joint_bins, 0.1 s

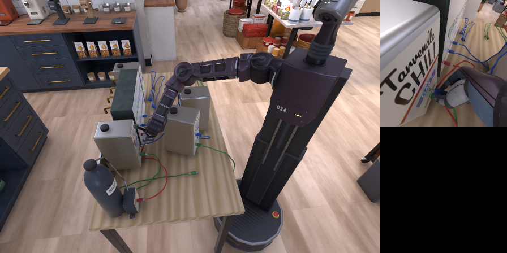R joints 65 67 -109 69 -120 55 -3, 417 -558 998, 51 -14 -85, -72 -61 -33, 4, tips 14 28 104, 14 51 106, 5 38 52, -8 36 47, -18 35 43. Torso joints 911. Base. Camera 804 69 1830, -55 -44 -71, -62 78 0

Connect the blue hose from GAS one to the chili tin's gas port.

128 127 128 126 129 128 126 0 128 128 128 128 128 128 128 128 128 128 128 128 128 128 128 128 128 128 128
